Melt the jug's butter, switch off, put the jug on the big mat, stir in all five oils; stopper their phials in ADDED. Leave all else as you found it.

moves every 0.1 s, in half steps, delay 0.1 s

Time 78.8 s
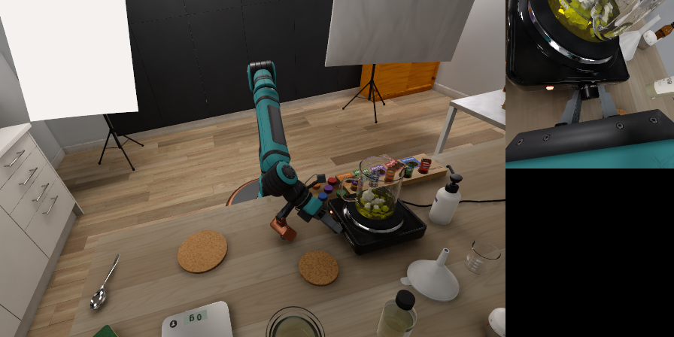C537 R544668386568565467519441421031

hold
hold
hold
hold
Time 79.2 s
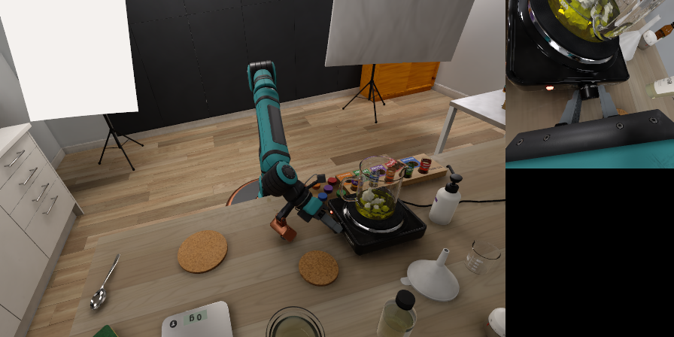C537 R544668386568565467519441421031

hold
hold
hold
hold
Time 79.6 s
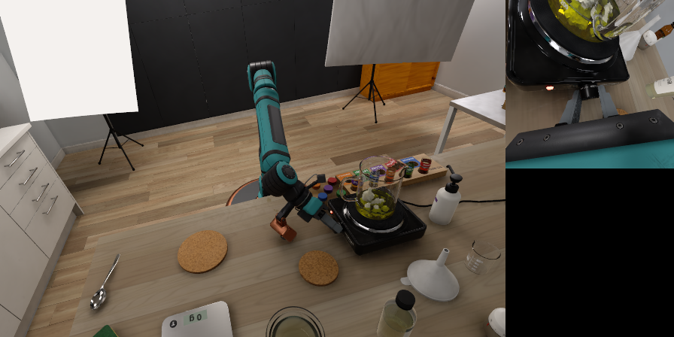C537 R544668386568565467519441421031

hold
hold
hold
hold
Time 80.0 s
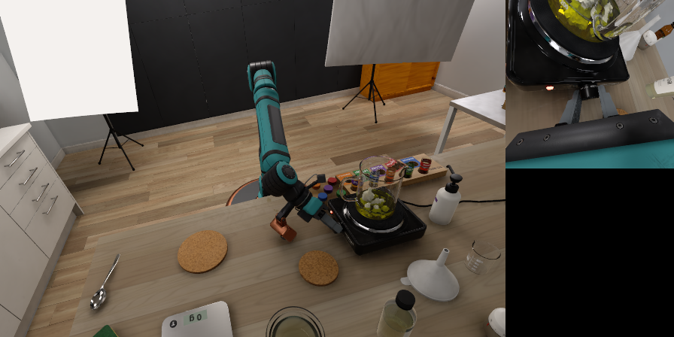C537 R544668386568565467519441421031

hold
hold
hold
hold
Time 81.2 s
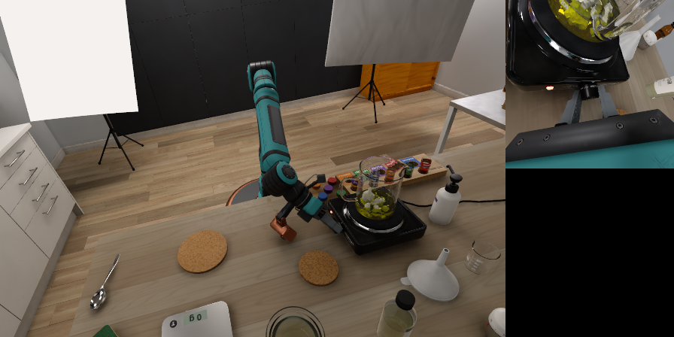C537 R544668386568565467519441421031

hold
hold
hold
hold
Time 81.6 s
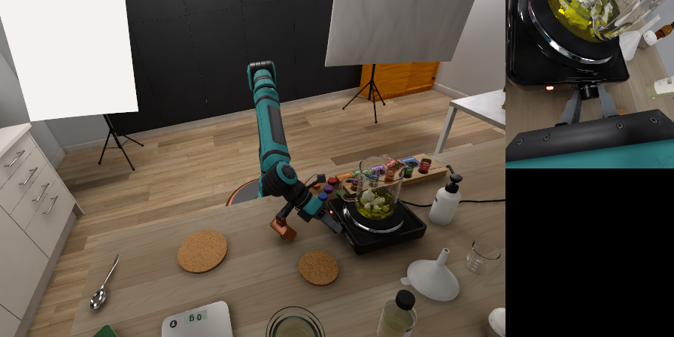C537 R544668386568565467519441421031

hold
hold
hold
hold
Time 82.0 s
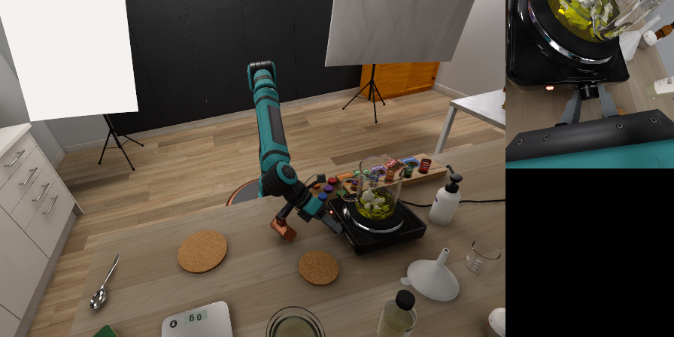C537 R544668386568565467519441421031

hold
hold
hold
hold
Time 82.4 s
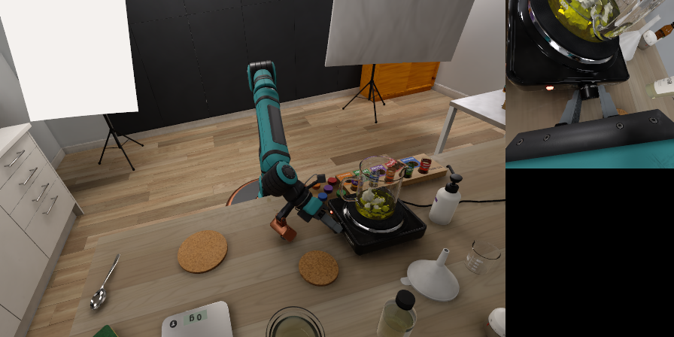C537 R544668386568565467519441421031

hold
hold
hold
hold
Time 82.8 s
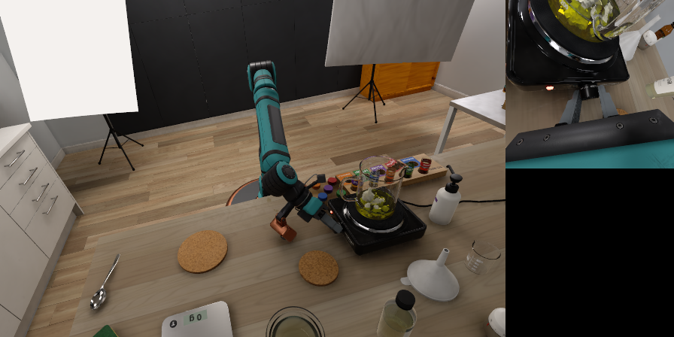C537 R544668386568565467519441421031

hold
hold
hold
hold
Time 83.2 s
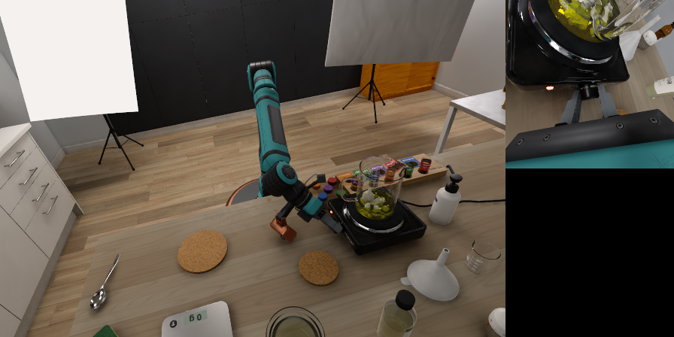C537 R544668386568565467519441421031

hold
hold
hold
hold
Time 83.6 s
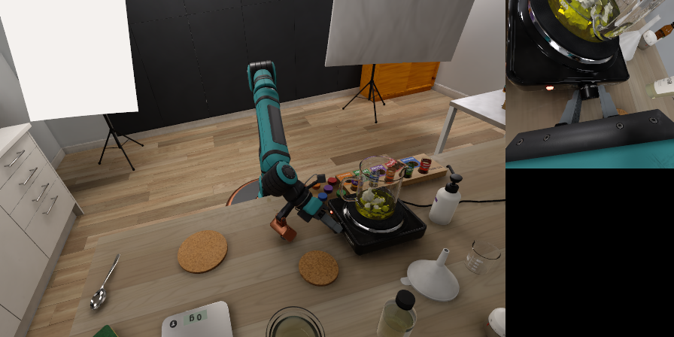C537 R544668386568565467519441421031

hold
hold
hold
hold
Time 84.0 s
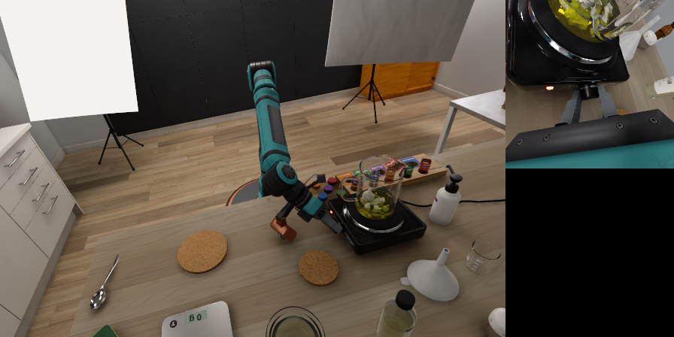C537 R544668386568565467519441421031

hold
hold
hold
hold
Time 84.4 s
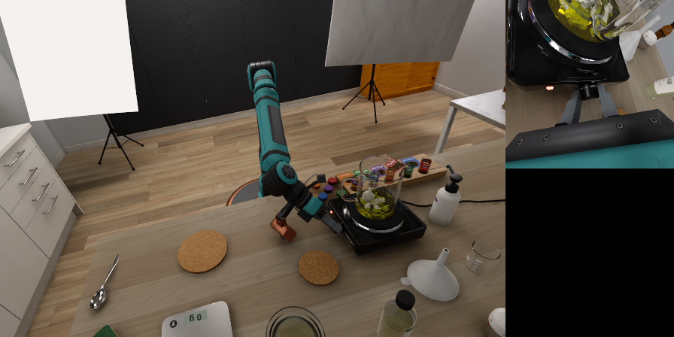C537 R544668386568565467519441421031

hold
hold
hold
hold
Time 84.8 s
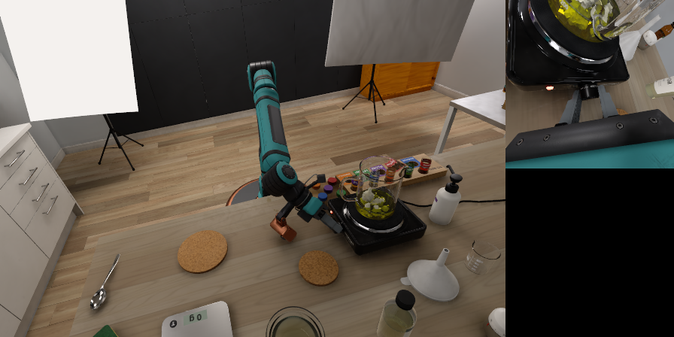C537 R544668386568565467519441421031

hold
hold
hold
hold
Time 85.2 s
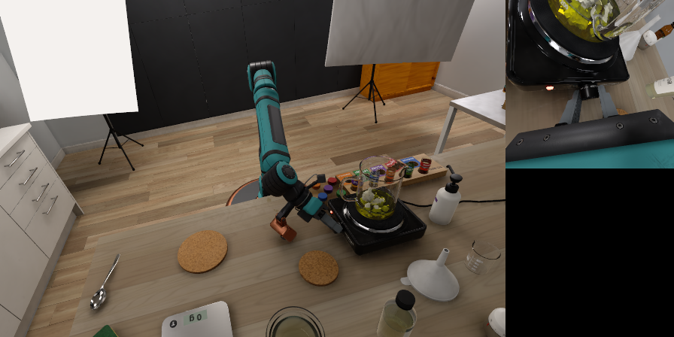C537 R544668386568565467519441421031

hold
hold
hold
hold
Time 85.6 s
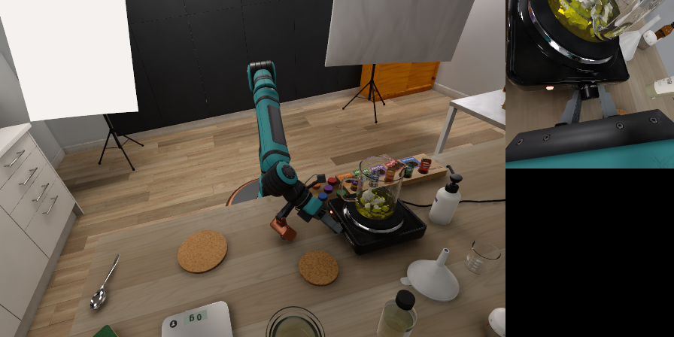C537 R544668386568565467519441421031

hold
hold
hold
hold
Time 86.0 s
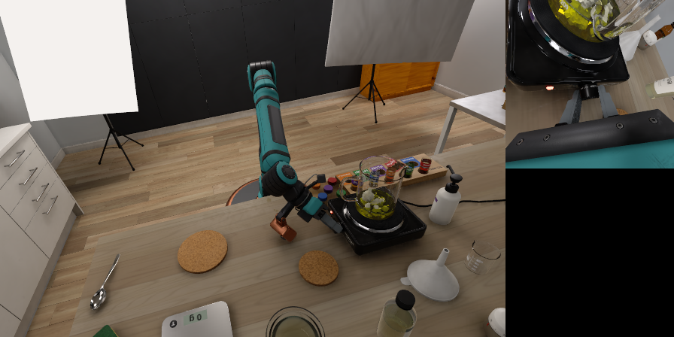C537 R544668386568565467519441421031

hold
hold
hold
hold
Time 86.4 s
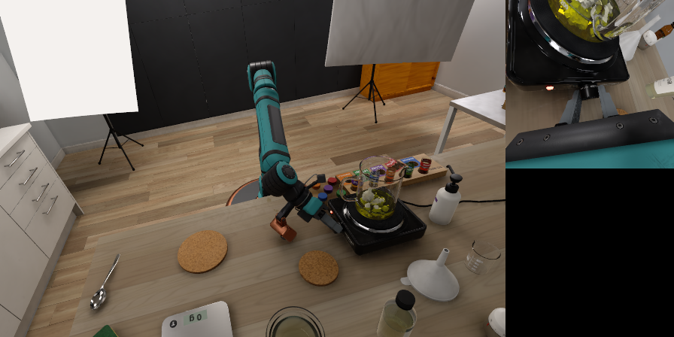C537 R544668386568565467519441421031

hold
hold
hold
hold
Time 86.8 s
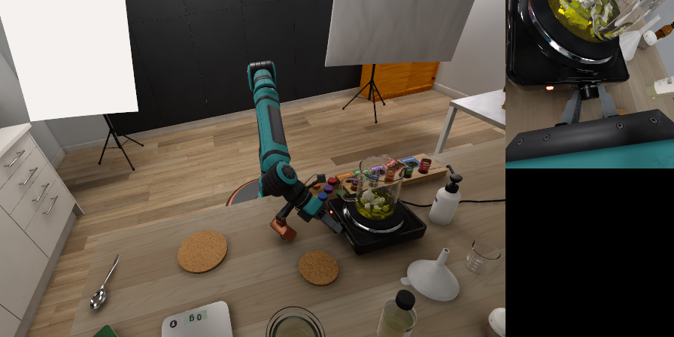C537 R544668386568565467519441421031

hold
hold
hold
hold
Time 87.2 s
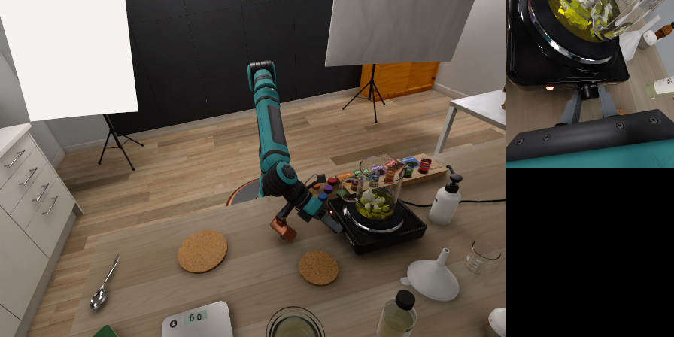C537 R544668386568565467519441421031

hold
hold
hold
hold
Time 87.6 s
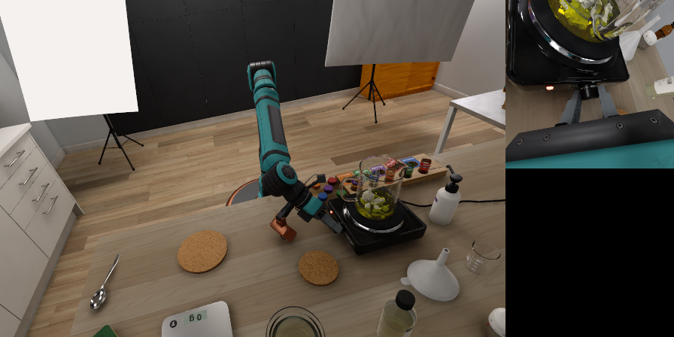C537 R544668386568565467519441421031

hold
hold
hold
hold
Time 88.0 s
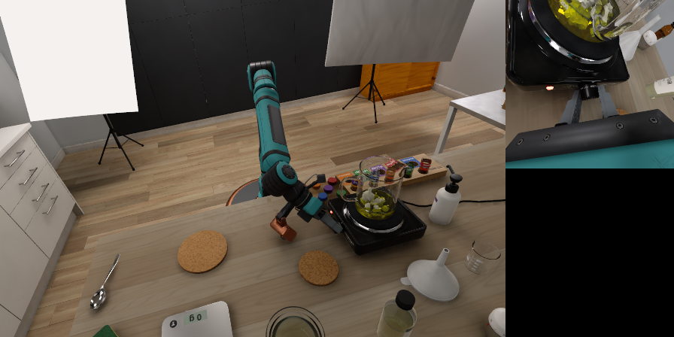C537 R544668386568565467519441421031

hold
hold
hold
hold
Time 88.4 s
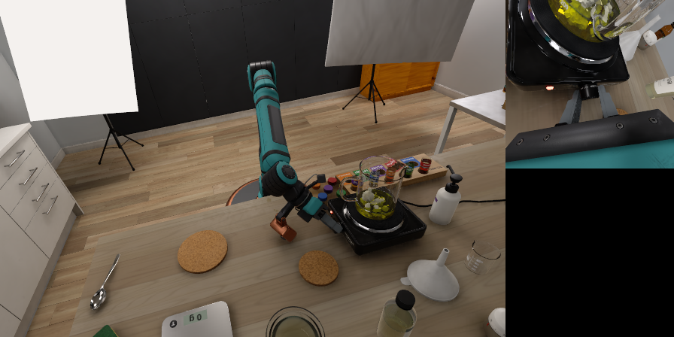C537 R544668386568565467519441421031

hold
hold
hold
hold
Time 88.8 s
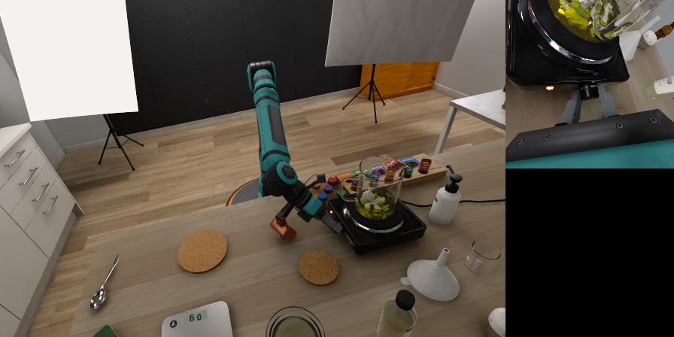C537 R544668386568565467519441421031

hold
hold
hold
hold
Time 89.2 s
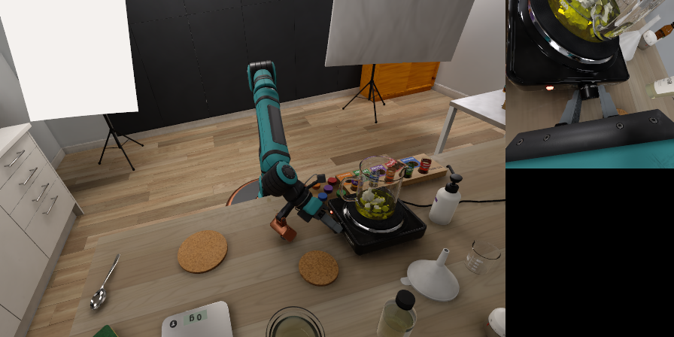C537 R544668386568565467519441421031

hold
hold
hold
hold
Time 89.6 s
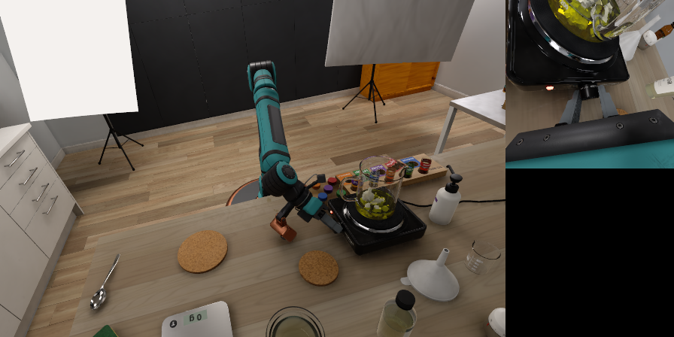C537 R544668386568565467519441421031

hold
hold
hold
hold
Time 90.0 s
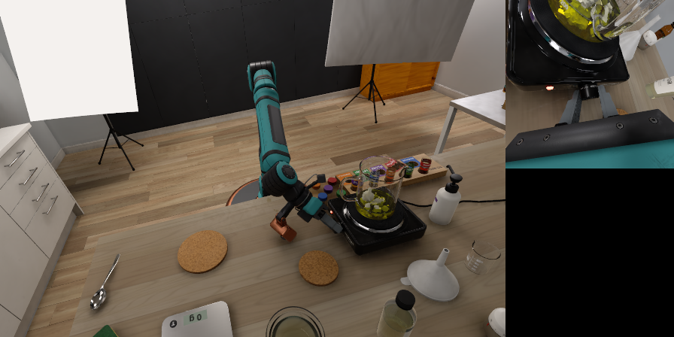C537 R544668386568565467519441421031

hold
hold
hold
hold
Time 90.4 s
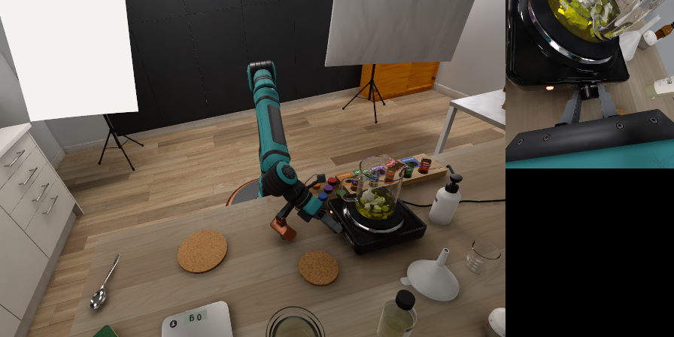C537 R544668386568565467519441421031

hold
hold
hold
hold
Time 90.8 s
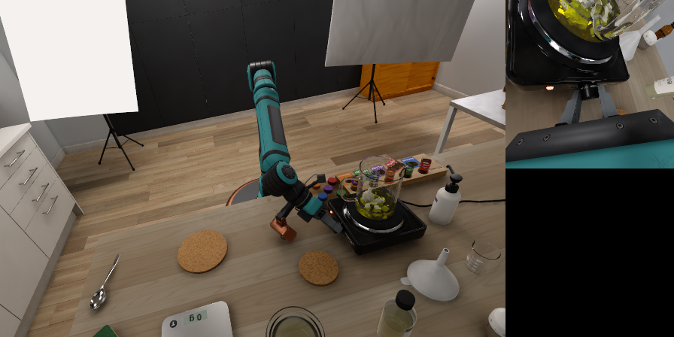C537 R544668386568565467519441421031

hold
hold
hold
hold
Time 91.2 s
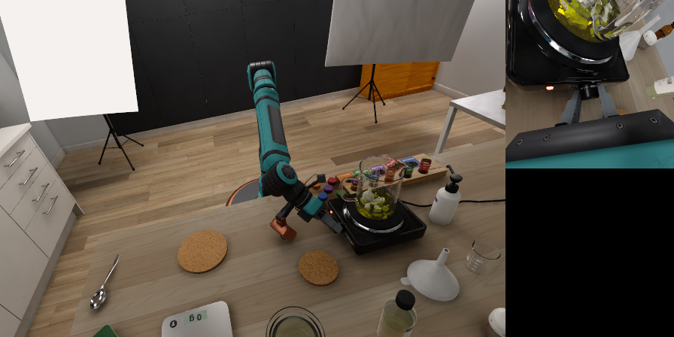C537 R544668386568565467519441421031

hold
hold
hold
hold
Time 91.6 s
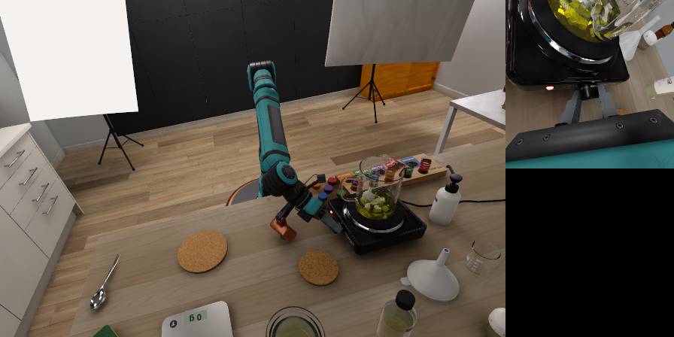C537 R544668386568565467519441421031

hold
hold
hold
hold
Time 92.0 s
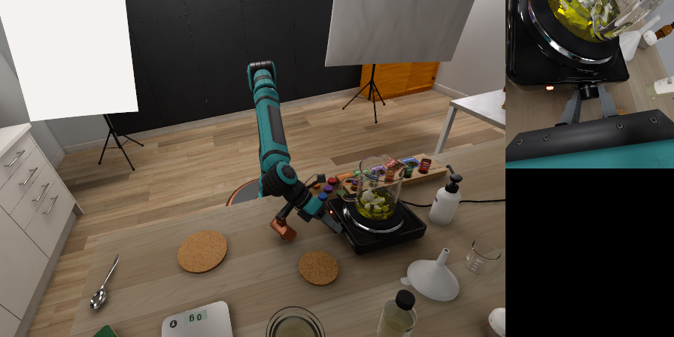C537 R544668386568565467519441421031

hold
hold
hold
hold
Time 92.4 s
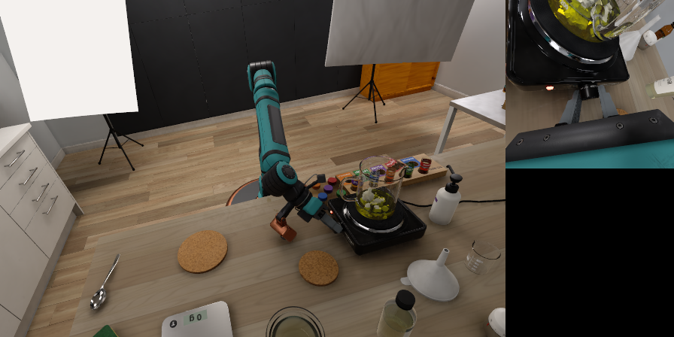C537 R544668386568565467519441421031

hold
hold
hold
hold
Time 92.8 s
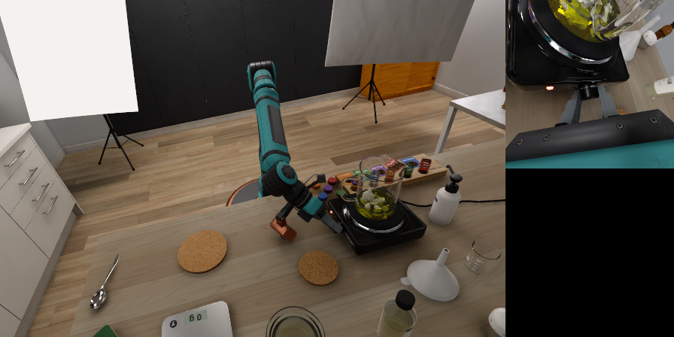C537 R544668386568565467519441421031

hold
hold
hold
hold
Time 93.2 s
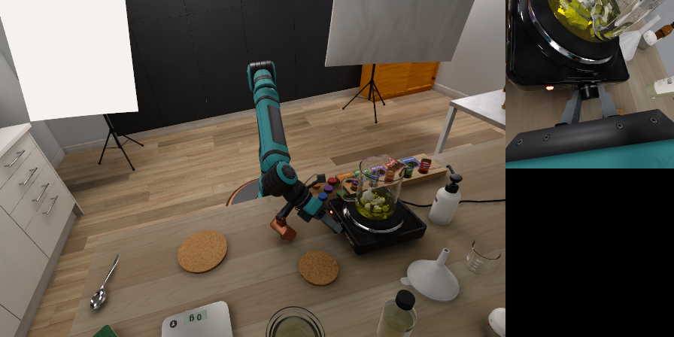C537 R544668386568565467519441421031

hold
hold
hold
hold
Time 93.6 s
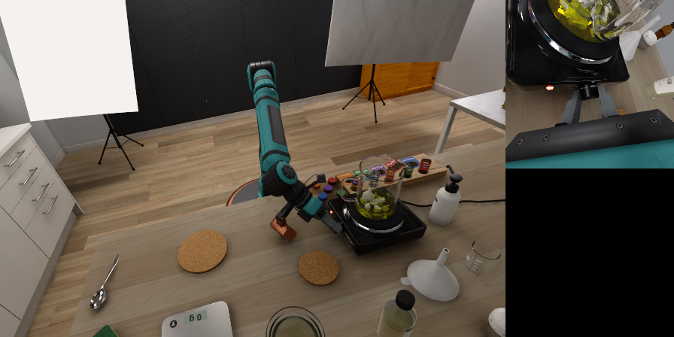C537 R544668386568565467519441421031

hold
hold
hold
hold
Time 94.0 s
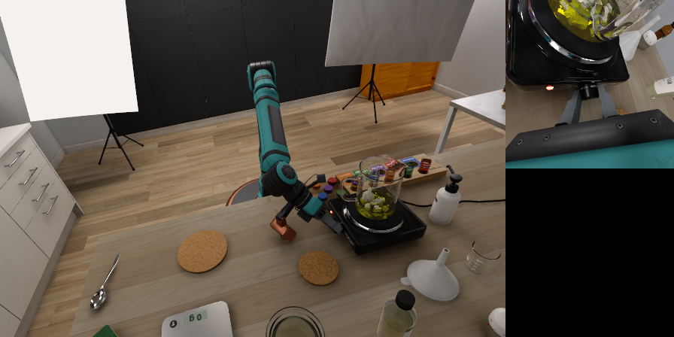C537 R544668386568565467519441421031

hold
hold
hold
hold
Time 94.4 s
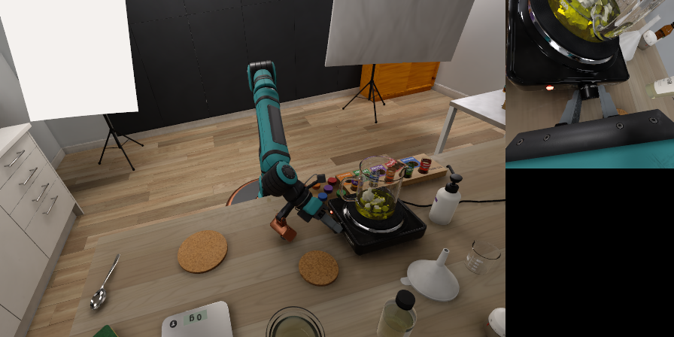C537 R544668386568565467519441421031

hold
hold
hold
hold
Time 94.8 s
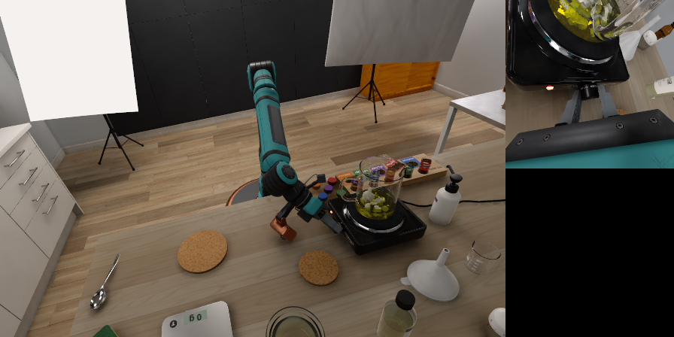C537 R544668386568565467519441421031

hold
hold
hold
hold
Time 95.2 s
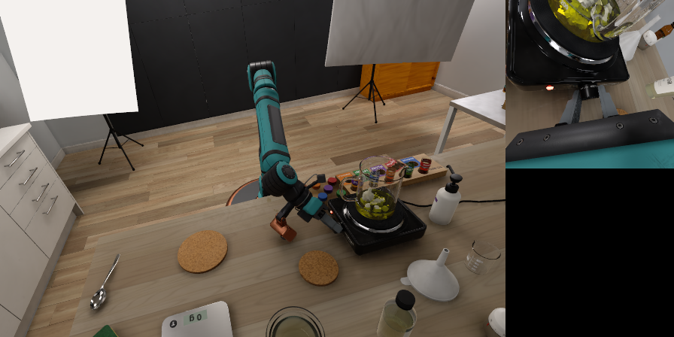C537 R544668386568565467519441421031

hold
hold
hold
hold
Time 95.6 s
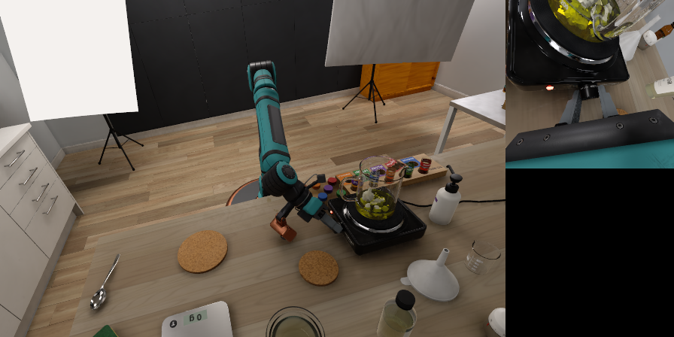C537 R544668386568565467519441421031

hold
hold
hold
hold
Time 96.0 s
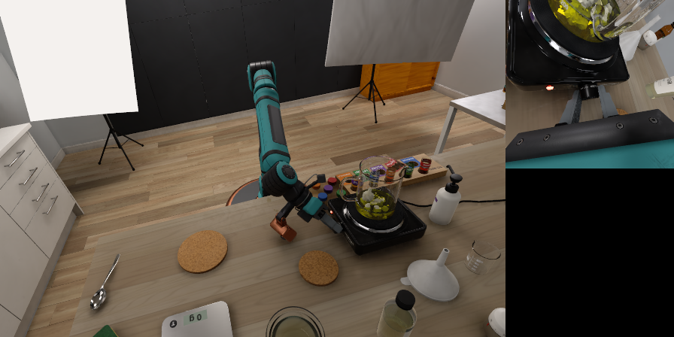C537 R544668386568565467519441421031

hold
hold
hold
hold
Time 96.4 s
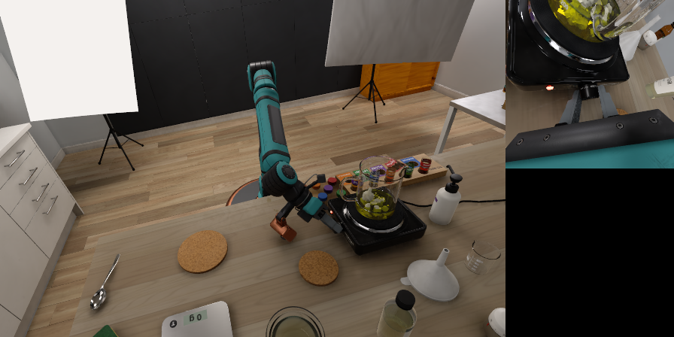C537 R544668386568565467519441421031

hold
hold
hold
hold
